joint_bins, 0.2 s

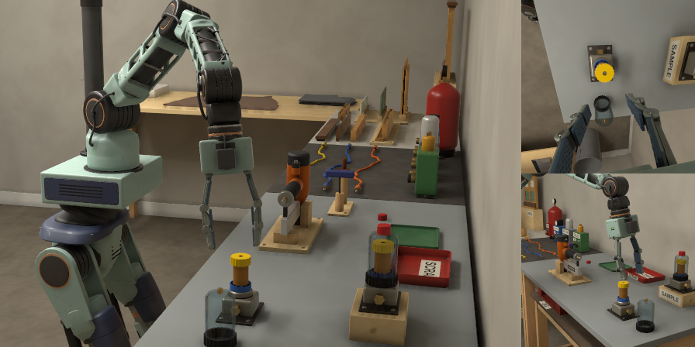R joints 26 47 -35 71 30 58 12, 484 -479 173, 13 -16 -98, 96 25 9, 70. Torso joints 400. Camera 877 -1858 636, -23 94 -23, 97 24 1

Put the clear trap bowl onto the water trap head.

139 124 145 129 114 118 55 129 128
